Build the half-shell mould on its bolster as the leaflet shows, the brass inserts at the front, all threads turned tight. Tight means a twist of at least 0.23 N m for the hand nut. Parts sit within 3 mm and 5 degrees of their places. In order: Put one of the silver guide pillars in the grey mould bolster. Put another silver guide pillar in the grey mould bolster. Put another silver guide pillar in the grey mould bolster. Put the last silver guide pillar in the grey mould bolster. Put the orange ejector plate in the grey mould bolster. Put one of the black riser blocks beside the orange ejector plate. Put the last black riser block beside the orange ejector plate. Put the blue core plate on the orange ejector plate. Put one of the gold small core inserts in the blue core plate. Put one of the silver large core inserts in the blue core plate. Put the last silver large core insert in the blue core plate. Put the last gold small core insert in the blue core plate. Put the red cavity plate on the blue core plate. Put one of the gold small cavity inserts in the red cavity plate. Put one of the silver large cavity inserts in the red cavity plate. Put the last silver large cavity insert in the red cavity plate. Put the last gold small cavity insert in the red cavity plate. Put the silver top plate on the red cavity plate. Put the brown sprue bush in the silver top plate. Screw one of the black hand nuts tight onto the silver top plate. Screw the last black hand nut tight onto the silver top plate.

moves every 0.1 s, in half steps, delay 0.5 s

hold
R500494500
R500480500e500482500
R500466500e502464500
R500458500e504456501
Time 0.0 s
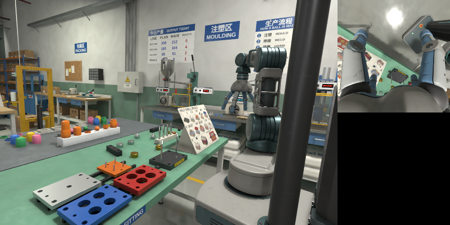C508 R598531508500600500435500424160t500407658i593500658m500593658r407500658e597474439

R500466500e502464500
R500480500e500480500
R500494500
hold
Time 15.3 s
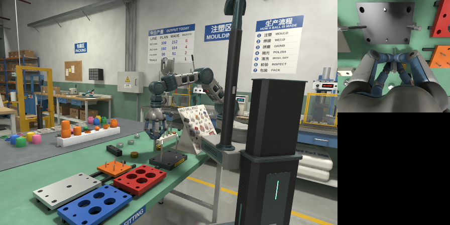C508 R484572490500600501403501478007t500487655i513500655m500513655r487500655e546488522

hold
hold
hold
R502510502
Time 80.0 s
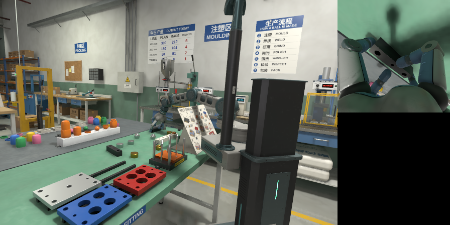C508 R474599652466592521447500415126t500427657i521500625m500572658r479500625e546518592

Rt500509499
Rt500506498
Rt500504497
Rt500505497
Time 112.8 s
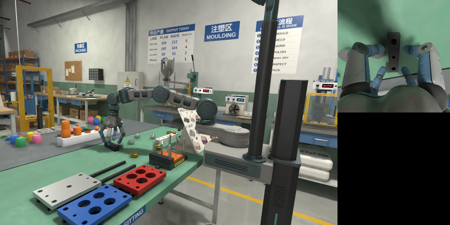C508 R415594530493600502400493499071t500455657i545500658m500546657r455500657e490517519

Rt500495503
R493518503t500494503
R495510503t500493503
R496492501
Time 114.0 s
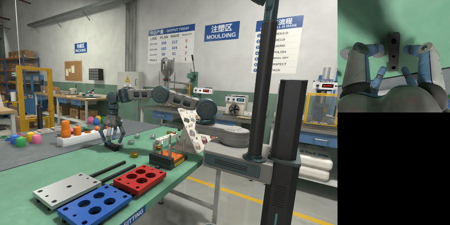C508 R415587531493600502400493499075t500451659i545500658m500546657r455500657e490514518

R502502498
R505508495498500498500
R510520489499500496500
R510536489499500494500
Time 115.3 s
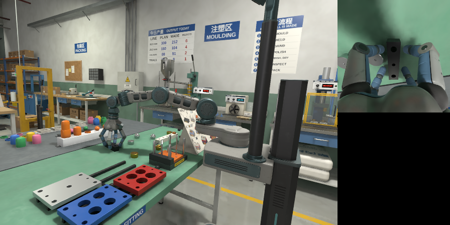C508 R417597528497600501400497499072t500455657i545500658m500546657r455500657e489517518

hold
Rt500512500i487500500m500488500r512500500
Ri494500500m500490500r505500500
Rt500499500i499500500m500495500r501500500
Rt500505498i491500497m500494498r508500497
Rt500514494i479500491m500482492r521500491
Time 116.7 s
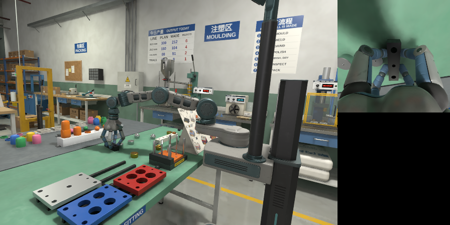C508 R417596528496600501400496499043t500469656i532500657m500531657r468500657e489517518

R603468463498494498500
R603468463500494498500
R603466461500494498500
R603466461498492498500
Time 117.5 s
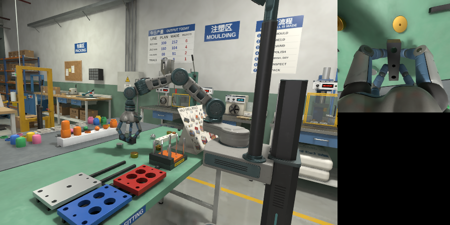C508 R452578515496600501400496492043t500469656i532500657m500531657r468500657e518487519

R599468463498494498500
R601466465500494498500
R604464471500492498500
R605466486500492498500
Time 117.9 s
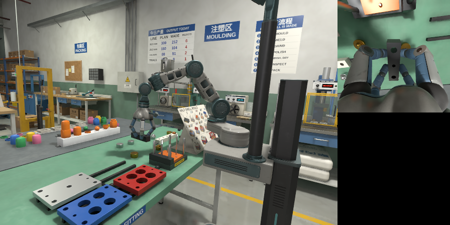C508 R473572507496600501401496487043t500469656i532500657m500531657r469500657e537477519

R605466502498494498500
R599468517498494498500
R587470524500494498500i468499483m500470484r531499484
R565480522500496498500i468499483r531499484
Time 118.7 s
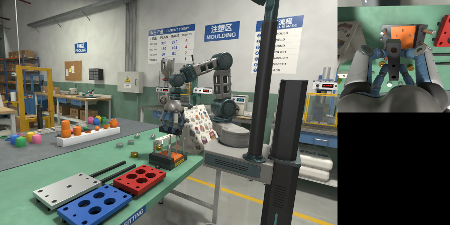C508 R512560503496600500402496478043t500469656i532500657m500531657r469500657e577466525

Ri468499484r531499485
Rt500520492i468499484r531499485
R500498500i468498484r531498485
Ri468498484r531498485
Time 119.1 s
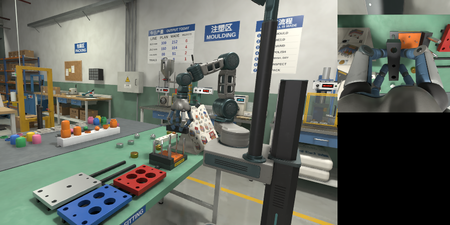C508 R517559505497600500403497478043t500469656i532500657m500531657r468500657e582466527

Ri468498484r531498485
Ri468498484r531498485
R500500500i468498484r531498485
R500506500502498502500i468498484r531498485
R502514498i468498484r531498485
R502518498i468498484r531498485
R500516500i468498484r531498485
R502510500i468498484r531498485
Ri468498484r531498485
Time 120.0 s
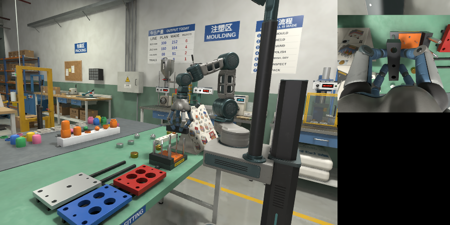C508 R517561505496600500403497477043t500469656i532500657m500531657r468500657e582466527

R500498500i468498484r531498485
Ri468498484r531498485
Ri468498484r531498485
R500504500i468498484r531498485
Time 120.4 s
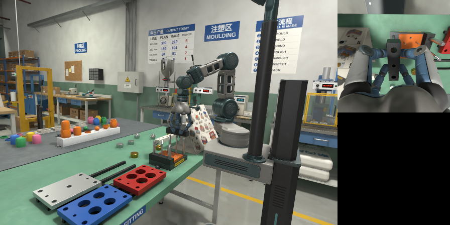C508 R517564505496600501403496477043t500469656i532500657m500531657r468500657e580466526

R500514500i468498484r531498485
R500530500i468498484m500469484r531498485
R500542500i468498484r531498485
R502552500i468498484r531498485
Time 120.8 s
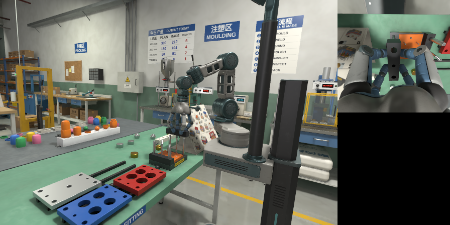C508 R517564505496600501403496477043t500469656i532500657m500531657r468500657e580466526

R500554500i468498484r531498485
R502554500i468498484r531498485
R500554500i468497484r531497485
R500550500i468497484r531497485
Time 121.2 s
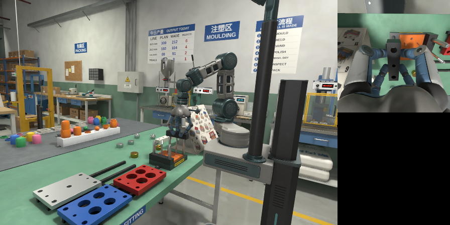C508 R517570505496600501403497477043t500469656i532500657m500531657r468500657e577466525

R500546500i468497484r531497485
R502538500i468497484r531497485e478512488
R502528500i468497484r531497485e485512490
R502516500i468497484r531497485
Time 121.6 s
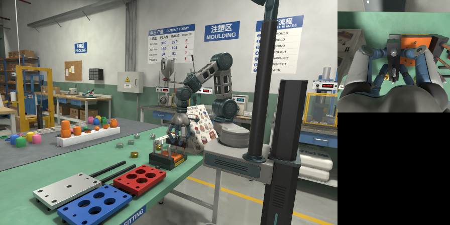C508 R517583505496600501403497477043t500469656i532500657m500531657r468500657e570467523

Ri468497484r531497485
Ri468497484r531497485
Ri468497484r531497485
Ri468497484r531497485
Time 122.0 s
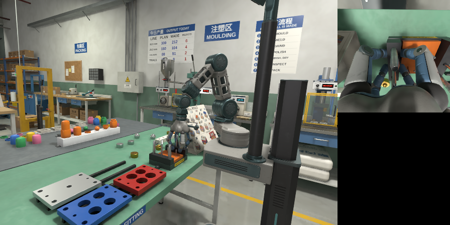C508 R517590505496600501403497477043t500469656i532500657m500531657r468500657e564470520

R500502502t500515494i475498489m500476488r524498489
Rt500505498i491499497m500492497r508499497
Rt500499500i501500500m500501500r499500500
Rt500497500i503500500m500503500r497500500
Rt500495500i505500500m500505500r495500500
Rt500494500i507500500m500506500r494500500
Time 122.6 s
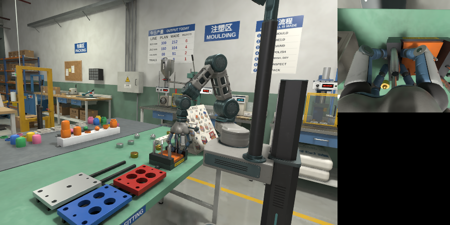C508 R517591505496600500403496477043t500469656i532500657m500531657r468500657e563470520

Rt500493500i508500500m500506500r494500500
Rt500497500i508500501m500503500r497500500
R500498498t500499501
R500488498i506500502
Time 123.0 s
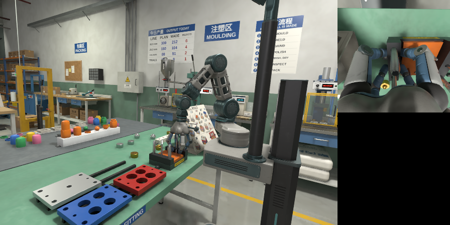C508 R517591505496600500403496477049t500466657i534500657m500534657r466500657e563470520

R500472500
R500448500i499500500
R500426500i497500500
R498414500
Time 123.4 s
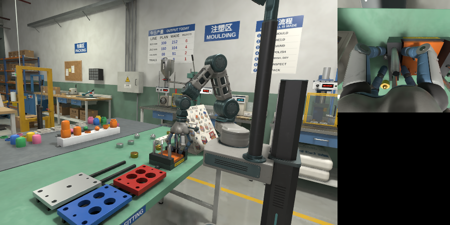C508 R517591505496600500403496477061t500460657i540500657m500540657r460500657e563470520

R498410498
R496414489i499500500
R494424475
R484456445
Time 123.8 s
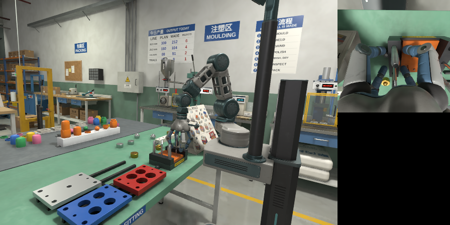C508 R517583505496600501403496477061t500460658i543500658m500540657r460500657e571467523

R477488415
R471508396500500498500
R470514390
R470516390
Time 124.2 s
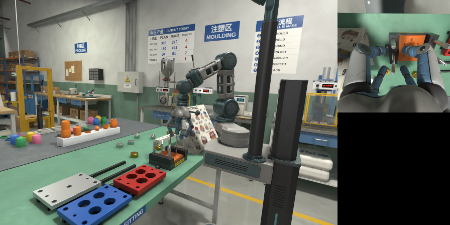C508 R517563503496600500403496477061t500460658i541500658m500540657r460500657e580466526

R468516392498500500500
R468516392
R468516394498500500500e438526432
R464516393
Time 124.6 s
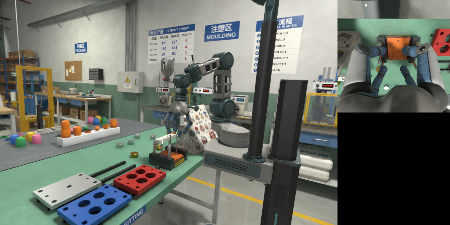C508 R512562486497600501403497477061t500460658i541500658m500540657r460500657e567467520

R461516397498500500500
R455516398
R449518401
R444516404
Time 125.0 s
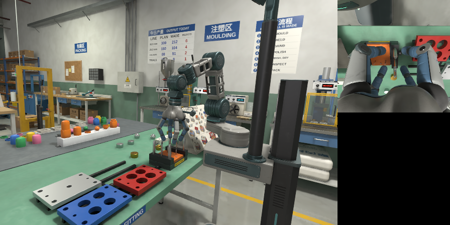C508 R505566461497600501403498477061t500460658i541500658m500540657r460500657e553470506

R438516405498500500500
R433516411
R428518414
R426516418e439558426
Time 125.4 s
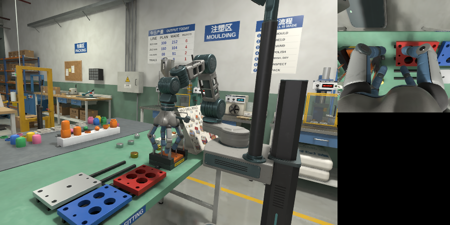C508 R495570440498600501403498477061t500460658i541500658m500540657r460500657e539477491

R423516419500500500500e439558424
R421516421e439554422
R419516419e442560420
R419514421e444560416
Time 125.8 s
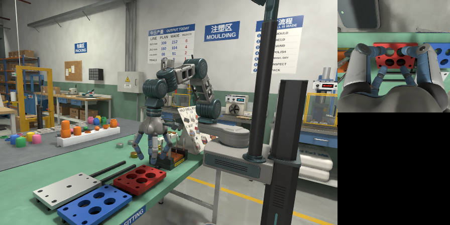C508 R482573421499600500403499477061t500460658i541500658m500540657r460500657e525486474

R423518423498500502500
R428522428
R440526440
R463528466
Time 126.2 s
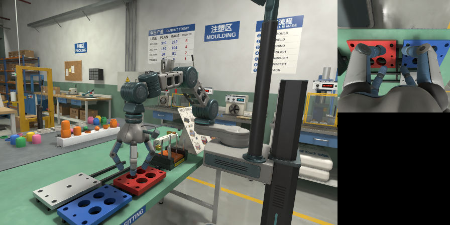C508 R468576406500600501403500478061t500460658i541500658m500540657r460500657e512498457

R482528485
R494516499
hold
R500500502500500500500
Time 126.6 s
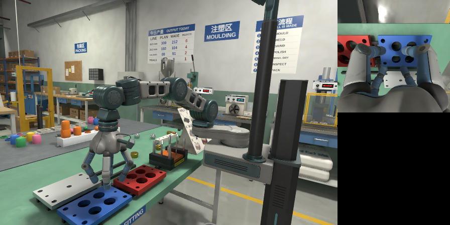C508 R451581389500600500403500477061t500460658i541500658m500540657r460500657e502511440

hold
hold
hold
R500510500t500502499i496500499m500498500r502500500
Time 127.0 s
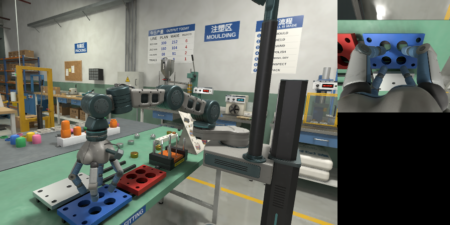C508 R449585387500600500403500478061t500460658i541500658m500540657r460500657e501514437

R500522500t500508498i488500497m500490498r510500498
R500540502t500503500i496500499m500497500r503500500
R498550502t500508498i488500497m500489497r511500497
R498544502t500498501i504500501m500503501r497500501
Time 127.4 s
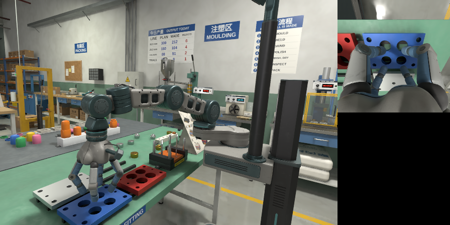C508 R449585387500600500403500478061t500460658i541500658m500540657r460500657e501514437

R500532500t500497501
R500514500i507500502
Rr497500501
R500500500
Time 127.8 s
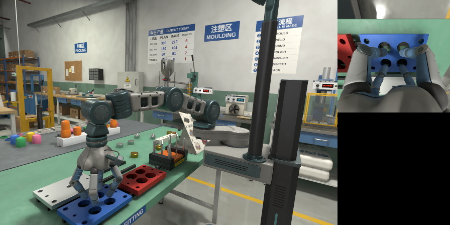C508 R449592387500600500403500478049t500465657i533500656m500534656r466500656e500517437

hold
hold
hold
Rt500506500i494500500m500495500r506500500
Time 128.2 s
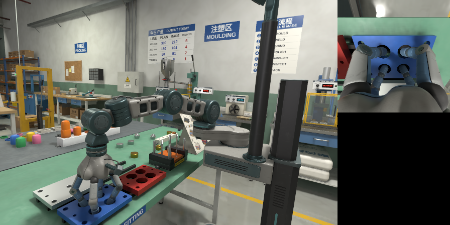C508 R449596387500600500403500478055t500463658i537500657m500537657r463500657e500519437

Rt500512500i488500500m500489500r512500500
Rt500512500i488500500m500489500r512500500
Rt500505500i493500500r507500500
Rt500505497i492500496m500493497r508500497
Rt500511494i483500491m500484492r516500492
R500498500t500516492i476500488m500478489r523500488
R500486500
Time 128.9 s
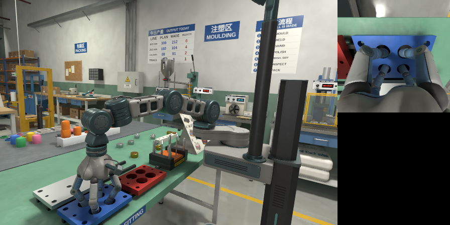C508 R449596387500600500403500478037t500473658i528500658m500528657r472500658e500519437

R501470504t500515493i476500488m500478489r523500488e503490509
R509454520t500517492i473500486m500475487r526500486e508472528
R522446542t500519490i470500483m500472484r529500483e513452547
R534444568m500471484e523440574
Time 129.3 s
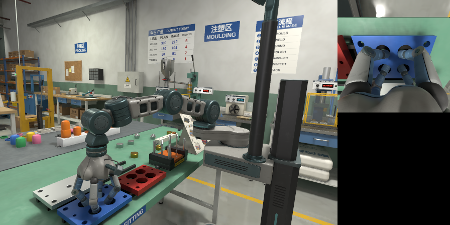C508 R449597387500600500403500478034t500474656i527500657m500527656r474500657e500519437

R543448588e531436590
R548452596t500519491e538434595
R549454599e542432592
R550454597
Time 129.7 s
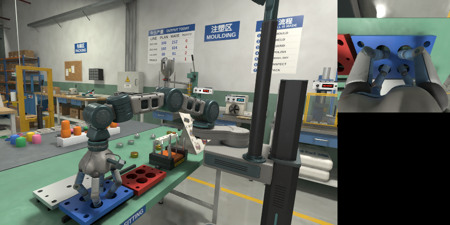C508 R452589393500600500403500478033t500474656i527500657m500527656r474500657e502514442

R550456597
R550454597
R550456597
R550456597
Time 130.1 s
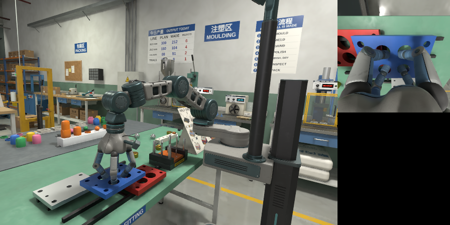C508 R460581410499600500403499478033t500474656i527500657m500527656r474500656e510500461

R549456599
R548454598
R546456596
R543460586
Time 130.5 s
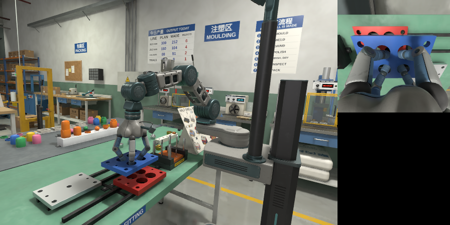C508 R470573430499600500403499478033t500474656i527500657m500527656r474500656e521488478

R537466575
R527480551
R514494528
R504498511
